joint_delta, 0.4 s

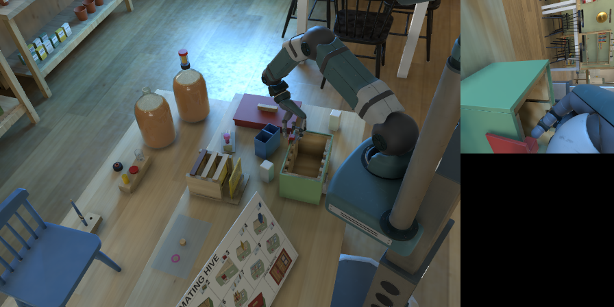R joints 18 66 78 88 126, 449 -106 948, -23 59 -78, -93 -38 -1, 22, tips 15 21 124, 15 72 125, 6 44 70. Torso joints 796. Base. Camera -165 808 2065, 49 -46 -74, -75 -66 -8

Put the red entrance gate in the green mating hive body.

R507442536507496499t500501500i500500500m500500504 B500500500
